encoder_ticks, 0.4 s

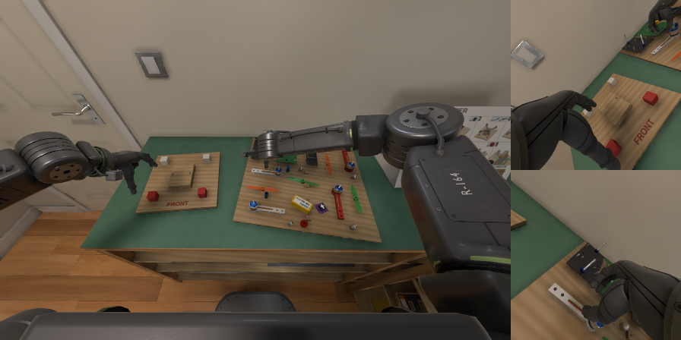R joints 95 19 -115 94 50 -67 100, 578 -43 77, 3 -1 -100, 99 -15 3, 30, tips 13 19 104, 20 60 105, 5 61 105, -8 34 56, -18 33 50. L joints 121 91 -122 132 67 -59 39, 431 324 173, 0 0 -100, -99 15 0, 81, tips 13 11 103, 20 -89 104, 5 -90 105, -8 -34 56, -18 -33 50. Torso joints 757. Base. Head 0 50. Camera 131 2 563, 64 0 -77, 0 -100 0
3124,2269,735,3121,2618,1289,3183,30,13,19,104,20,60,105,5,61,105,-8,34,56,-18,33,50,3425,3084,658,3545,2808,1379,2487,81,13,11,103,20,-89,104,5,-90,105,-8,-34,56,-18,-33,50,757,0,0,2048,2049,2616

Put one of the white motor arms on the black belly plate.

3070,2265,720,3094,2558,1315,3211,29,13,19,104,20,60,106,5,61,105,-9,34,56,-18,33,50,3425,3084,658,3545,2808,1379,2487,81,13,10,103,19,-89,104,6,-90,105,-8,-34,56,-18,-33,50,757,0,0,2048,2049,2616
